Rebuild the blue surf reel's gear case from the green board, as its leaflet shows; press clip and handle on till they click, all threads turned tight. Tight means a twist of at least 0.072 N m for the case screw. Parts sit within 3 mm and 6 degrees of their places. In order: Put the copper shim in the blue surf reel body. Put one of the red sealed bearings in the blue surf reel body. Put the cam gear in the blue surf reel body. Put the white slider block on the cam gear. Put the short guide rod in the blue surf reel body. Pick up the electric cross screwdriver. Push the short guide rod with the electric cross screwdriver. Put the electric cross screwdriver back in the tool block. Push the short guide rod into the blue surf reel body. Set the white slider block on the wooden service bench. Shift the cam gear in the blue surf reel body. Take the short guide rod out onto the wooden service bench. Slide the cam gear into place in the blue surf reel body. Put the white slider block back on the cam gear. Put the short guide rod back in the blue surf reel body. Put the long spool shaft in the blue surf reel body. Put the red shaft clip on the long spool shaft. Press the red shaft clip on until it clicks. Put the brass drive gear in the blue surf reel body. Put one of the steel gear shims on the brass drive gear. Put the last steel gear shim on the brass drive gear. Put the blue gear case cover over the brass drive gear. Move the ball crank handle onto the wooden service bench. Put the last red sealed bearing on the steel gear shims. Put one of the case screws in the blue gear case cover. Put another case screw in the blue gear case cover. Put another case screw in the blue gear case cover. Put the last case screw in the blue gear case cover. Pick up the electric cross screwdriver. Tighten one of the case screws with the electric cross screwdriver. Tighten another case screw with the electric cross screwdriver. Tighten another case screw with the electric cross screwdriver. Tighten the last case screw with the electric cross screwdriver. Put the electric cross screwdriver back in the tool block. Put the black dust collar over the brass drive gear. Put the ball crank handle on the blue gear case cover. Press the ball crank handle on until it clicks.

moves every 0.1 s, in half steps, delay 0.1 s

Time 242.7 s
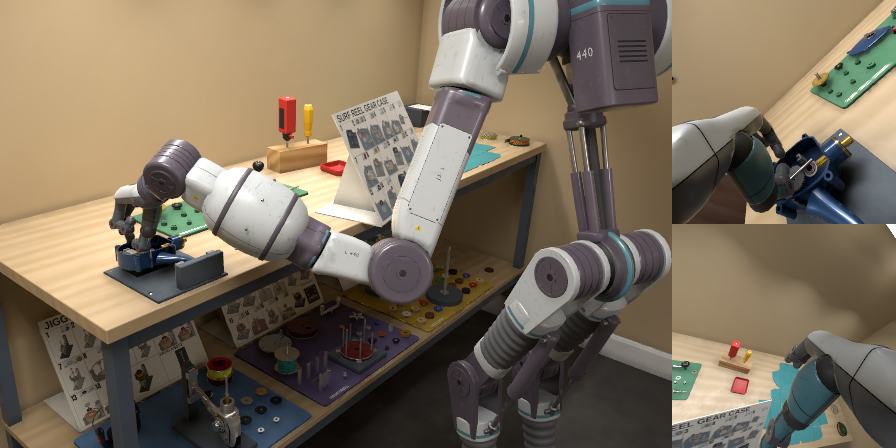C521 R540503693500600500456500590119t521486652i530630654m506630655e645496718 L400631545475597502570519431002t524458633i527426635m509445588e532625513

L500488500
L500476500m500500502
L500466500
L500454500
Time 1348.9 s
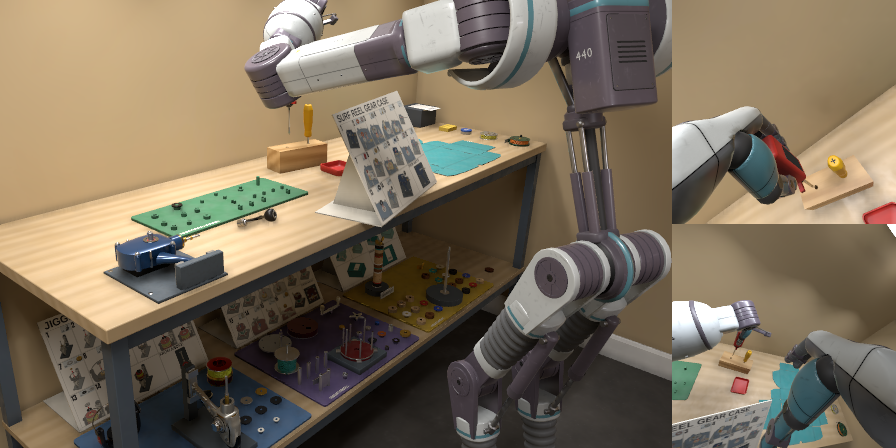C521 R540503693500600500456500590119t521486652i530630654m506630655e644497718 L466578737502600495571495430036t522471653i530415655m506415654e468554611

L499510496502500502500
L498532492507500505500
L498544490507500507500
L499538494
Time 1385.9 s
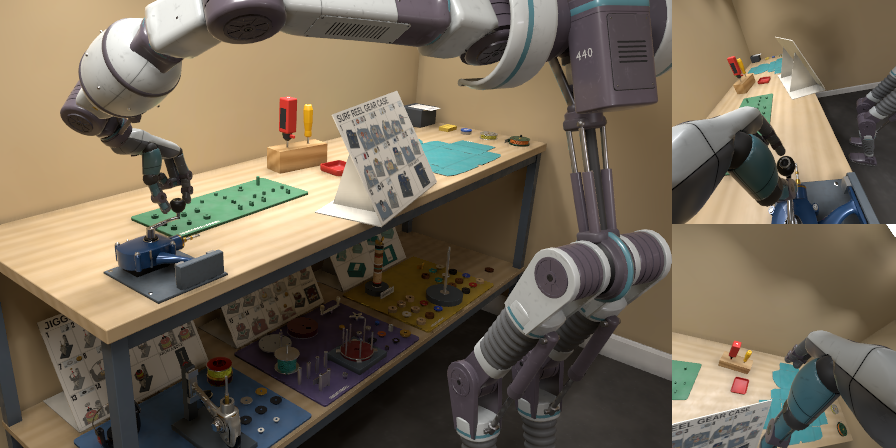C521 R540503693500600500456500590119t521486652i530630654m506630655e644497718 L420612562531594485458500409027t521475653i522409655m509445593e466507492

L493460503
L494464503
L498468502
L498478500
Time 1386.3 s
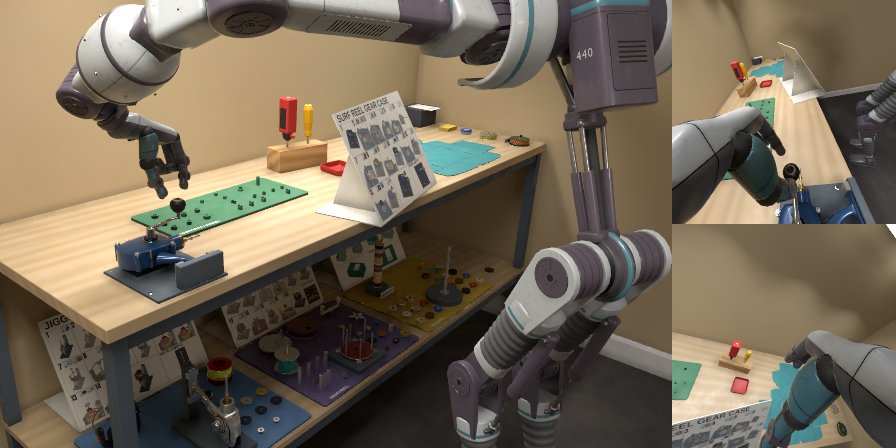C521 R540503693500600500456500590119t521486652i530630654m506630655e644497718 L419604563531594485457500410027t521475653i522409655m509445593e468505491

L500488500
hold
hold
hold
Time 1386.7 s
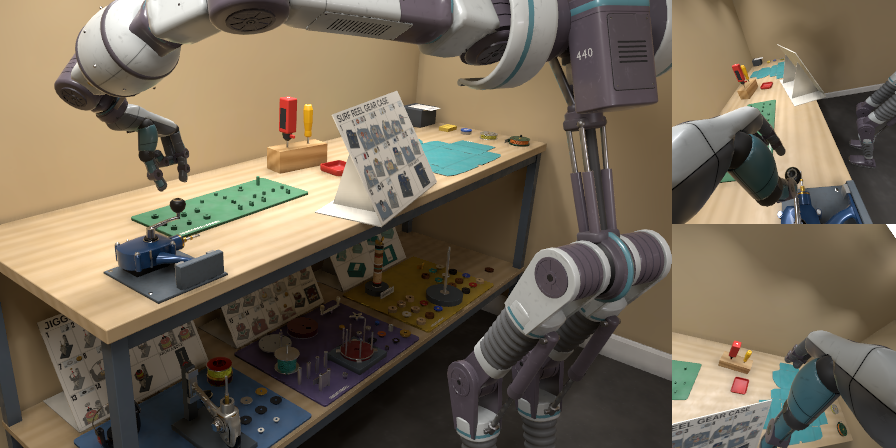C521 R540503693500600500456500590119t521486652i530630654m506630655e644497718 L419601563531594485458500409027t521475653i522409655m509445593e468504490

Lt506497501i499495500m500500502
Lt535482498i500477499m499497521
Lt560456483i506441487m497466554
Lt560433462i511429474m496403553
Lt528422447i512443470m499378518
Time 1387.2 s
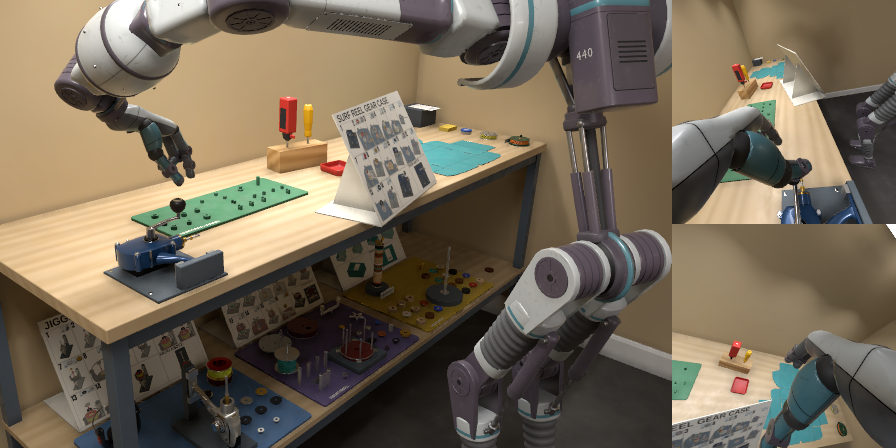C521 R540503693500600500456500590119t521486652i530630654m506630655e644497718 L419601563531594485458500409028t568449647i524369650m506432633e468504490

Lt494436452i511469476m501398479
Lt483462471
Lt491487490i502500500m500487489
Lt497507506i493528523m499524517
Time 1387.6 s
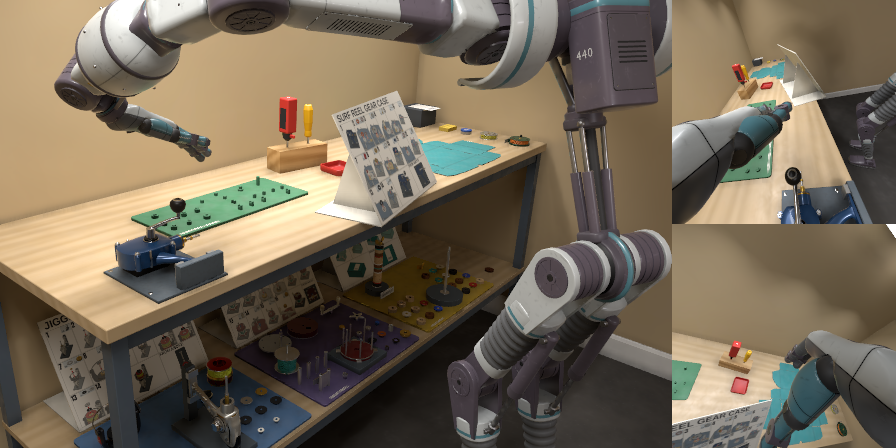C521 R540503693500600500456500590119t521486652i530630654m506630655e644497718 L419601563531594485458500409036t578375593i537325622m506313628e468504490

Lt492526516i487568536m499584525
Lt477543515i491601528m501622487
Lt457551503i497590509m503602451
Lt452548497i501553497m502551446
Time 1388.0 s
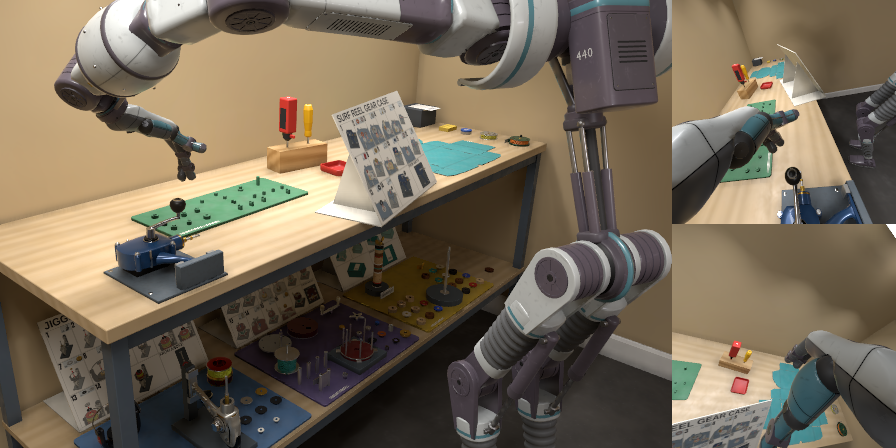C521 R540503693500600500456500590119t521486652i530630654m506630655e644497718 L419601563531594485457500410000t581393605i525404659m508419641e468504490

Lt454549496i500519496m501511472
Lt457549490i499507498m501503491
Lt461546489i499507498m500501493
L502500498t462546490
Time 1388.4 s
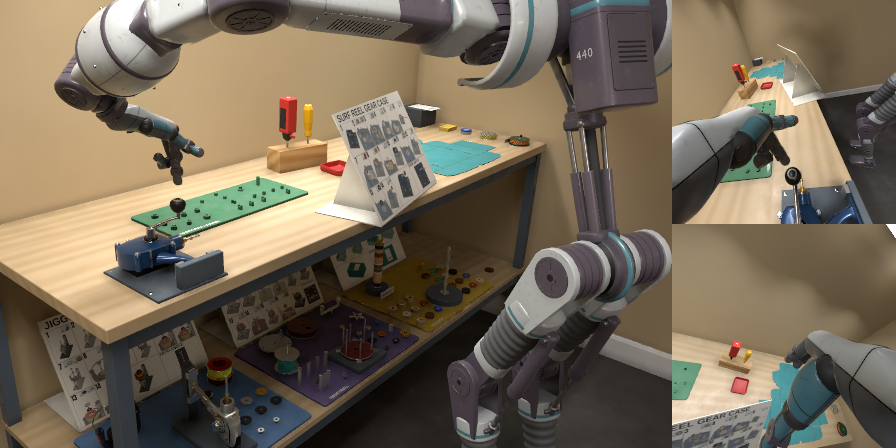C521 R540503693500600500456500590119t521486652i530630654m506630655e644497718 L419601563531594485458500409000t574397612i524430656m508446598e468504490

L505498495500500502500t461548487i498508498
L506498491501502504500t463547490
L508498488503502506500t463547489i497507498
L507498484503502506500t462549487
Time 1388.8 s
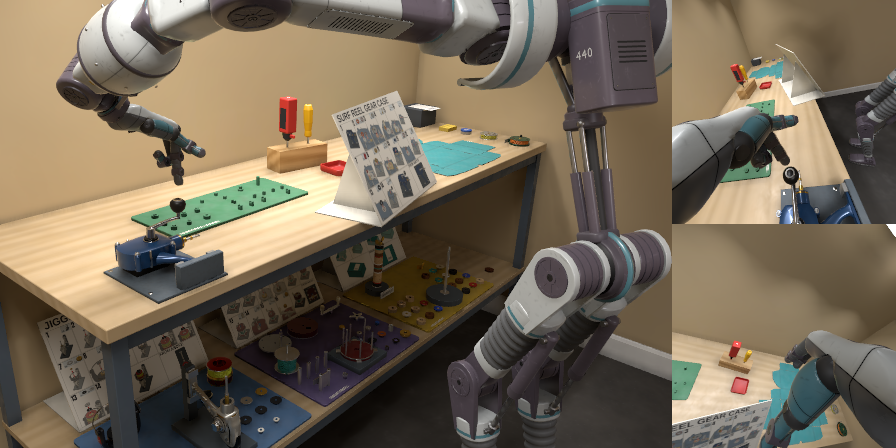C521 R540503693500600500456500590119t521486652i530630654m506630655e644497718 L420600562529595485457499410000t574396612i524430656m508446593e469503489

L504500481503502507500t463548490i496507498
L501504482503502507500t458552494
L497504482503502507500t458551496i496505498
L496504480505502507500t457554495i496505498
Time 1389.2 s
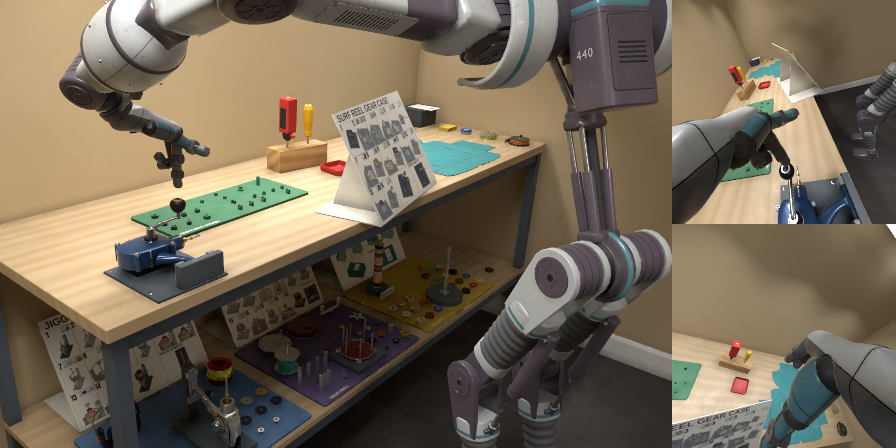C521 R540503693500600500456500590119t521486652i530630654m506630655e644497718 L420601558524596488456499410000t582393604i524432656m508446593e472500486

L494506481506502509500t456554494
L492508481504502509500t457553495i497504498
L492508479504502509500t457554495
L490510480504502509500t457553495i496500500
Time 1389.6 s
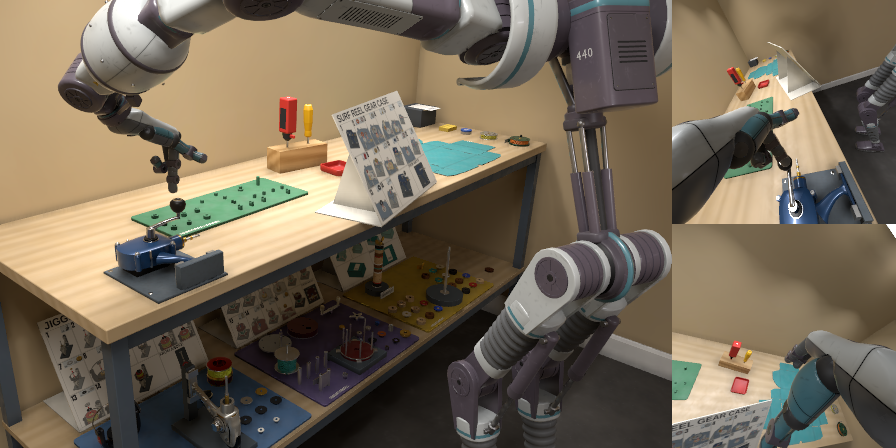C521 R540503693500600500456500590119t521486652i530630654m506630655e644497718 L419602554517598491454500411000t582393603i524433656m508446593e474498483

L488512482506504509500t457553495i497500499
L487514484506504509500t454556493i497500499
L487514484504502509500t454556493i498500500
L487514486503502507500t456554494i498499499
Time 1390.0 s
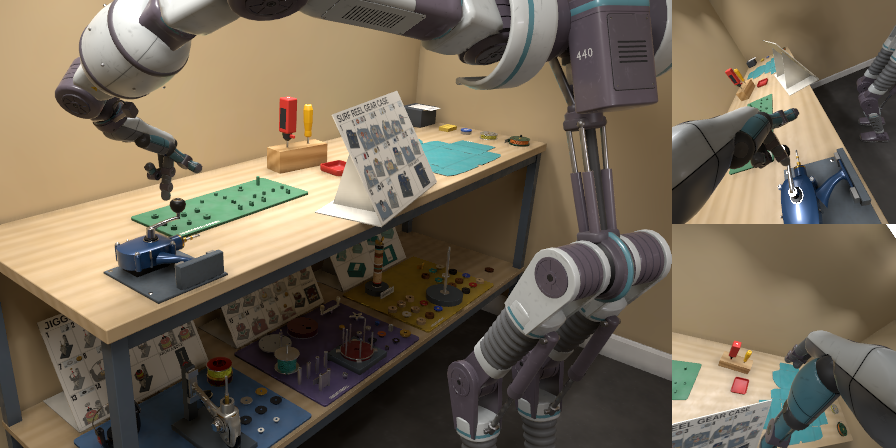C521 R540503693500600500456500590119t521486652i530630654m506630655e644497718 L416605550510599494452500412000t582393603i524432656m508446593e476498481

L486516489503502507500t455555493i499502499
L484518493503502507500t455554494i499505499
L485520495503502507500t453556492i499503498
L485520497503502507500t453556492i499502499
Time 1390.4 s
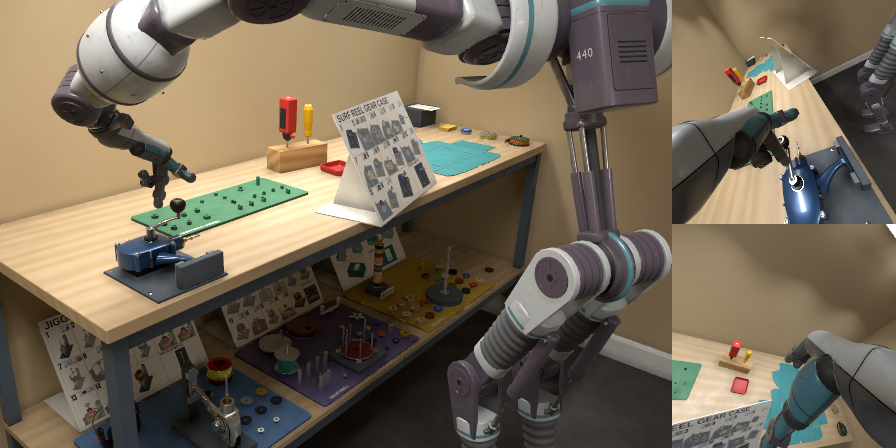C521 R540503693500600500456500590119t521486652i530630654m506630655e644497718 L412609548505600497451500413000t582393603i524431656m508446593e476499481

L486520501503502507500t454555493i500505499
L490518502t455555494i499502500
L492512502502500502500t454556493
L494506501502500502500t452557492i500504499
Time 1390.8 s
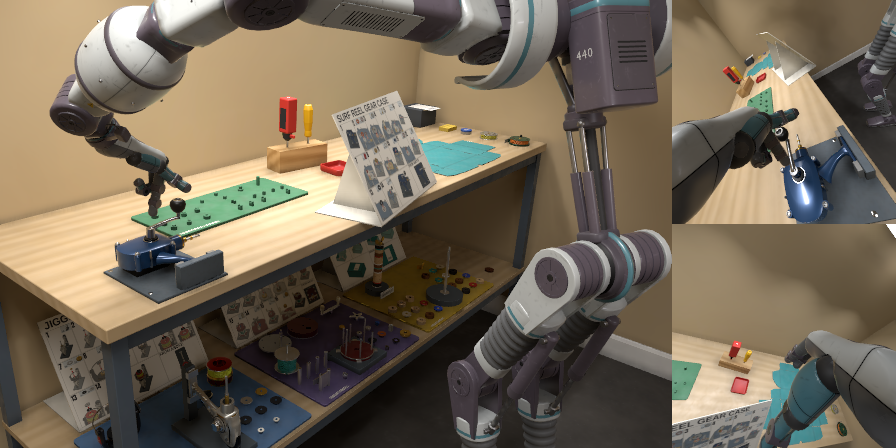C521 R540503693500600500456500590119t521486652i530630654m506630655e644497718 L410613548501600499450500413000t582393603i524431656m508446593e475501482

Lt452557492i500504499
Lt453555493
Lt451557492
Lt453555493i500504499
Lt452557492
Lt451557492
Lt453556492
Lt453555493
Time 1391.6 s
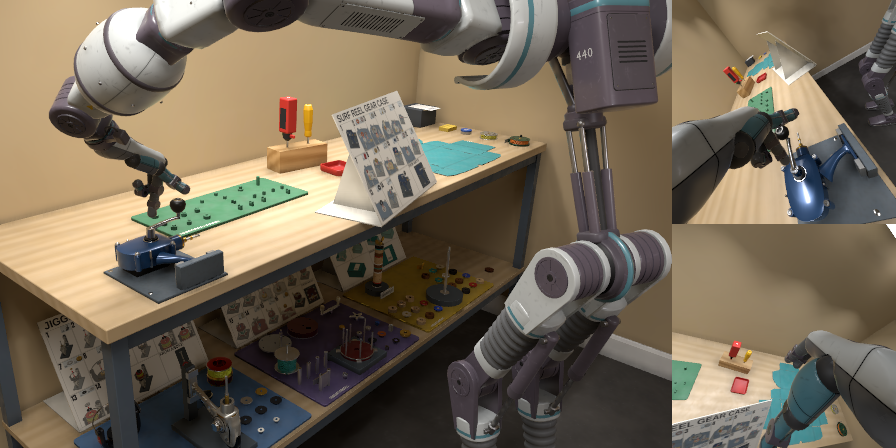C521 R540503693500600500456500590119t521486652i530630654m506630655e644497718 L409613548500600500450500413000t582393604i524430656m508446593e474501482

L500506502t453555493i501504499
L500520502t453555493
L500526502t451557492
L500524502t451557491i501504499
L500518500t452555493i501505499
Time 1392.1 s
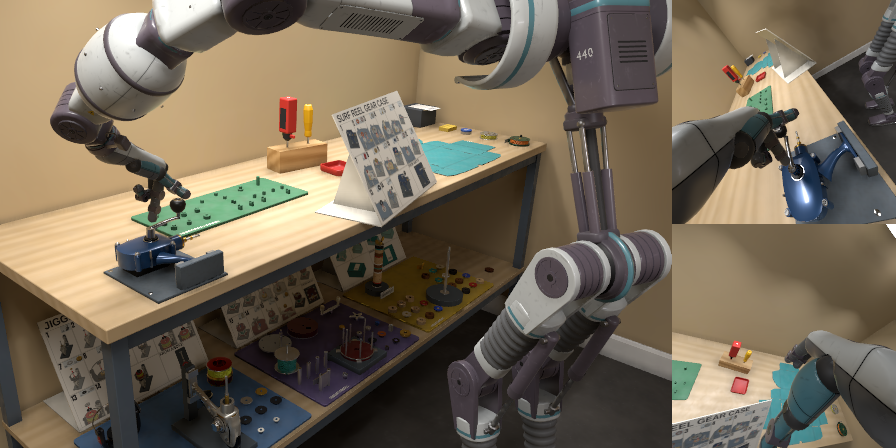C521 R540503693500600500456500590119t521486652i530630654m506630655e644497718 L409617549500600500450500413000t582393604i524431656m508446593e473503483

L502520498t452554494i501506498
L500526498498500502500t452553494i501507498
L497532496t451553493i501507497
L497532494498500500500t458549490i501507498
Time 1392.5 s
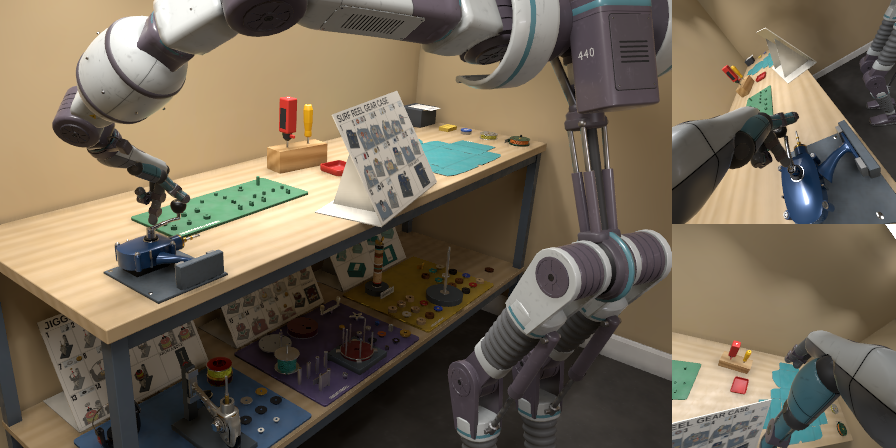C521 R541503693499600500456500590119t521486652i530630654m506630655e645497718 L410618550500600501450501413000t576395610i525434655m508446593e473503484

Lt459547489i501507498
Lt460547488i501507498
Lt458548487i501508498
Lt460546489
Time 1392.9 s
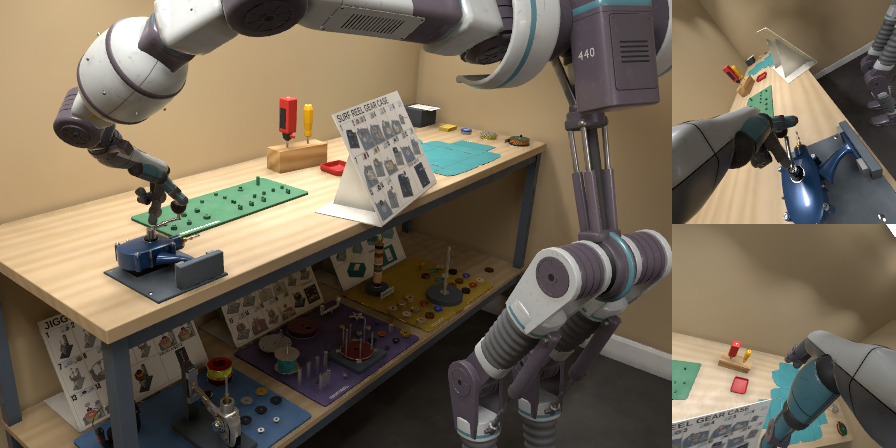C521 R541503693499600500456500590119t521486652i530630654m506630655e645497718 L410618550500600501451501413000t573397613i525436655m508446593e473504484

L497524493t457548488i502509497
L497510493t458547488i502510497
L497490494t459545490i502512496
L497464496t458547487
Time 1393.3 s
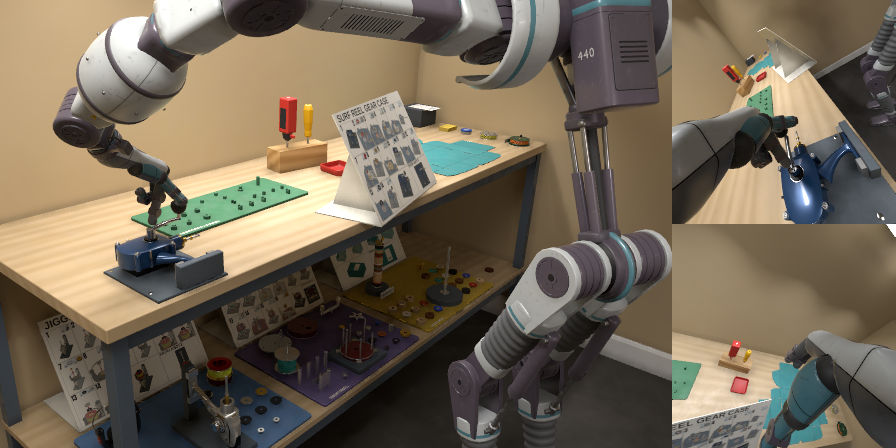C521 R541503693499600500456500590119t521486652i530630654m506630655e644497718 L410618549500600501450501413000t573397613i525436655m508446593e473503483

L500430500t459545489i501506498
L504406499t460545488i501504499
L507408495t459547487i500504499
L507428484t461545489i499504499
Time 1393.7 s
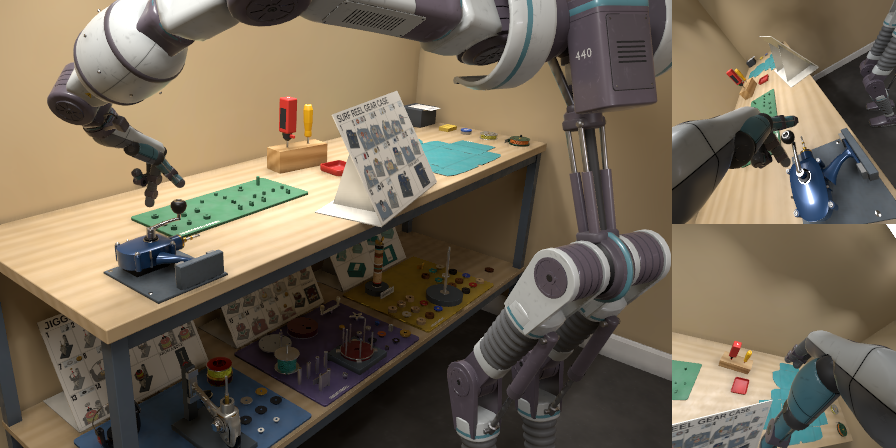C521 R540503692500600500456500590119t521486652i530630654m506630655e644497718 L409605549500600500450500413000t574397613i525434655m508446593e477498479

L508444478t460548488i499503499
L510450476t462546489i498504499e525470483
L510460480t462546490i497504499
L506474491t464546488
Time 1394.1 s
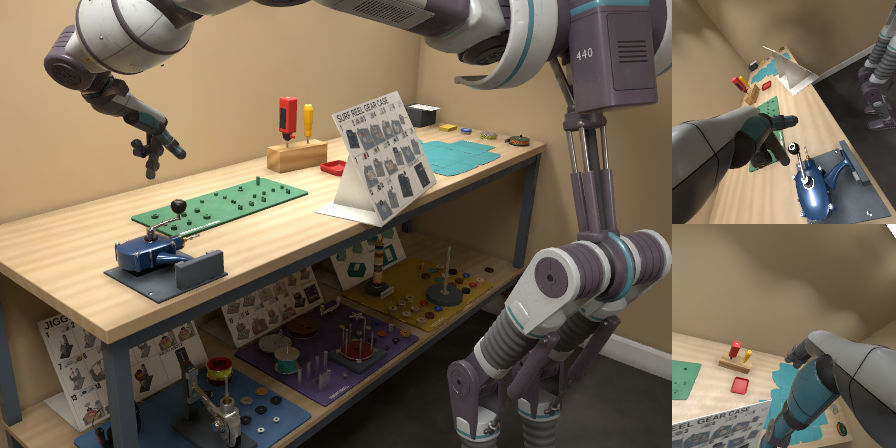C521 R540503693500600500456500590119t521486652i530630654m506630655e644497718 L411591545499600500450499413000t573397613i524430656m508446593e483492475

L502488498t462549488i497505498
Lt463548491i496504498
Lt457552494i495504498
Lt458551496i496504499
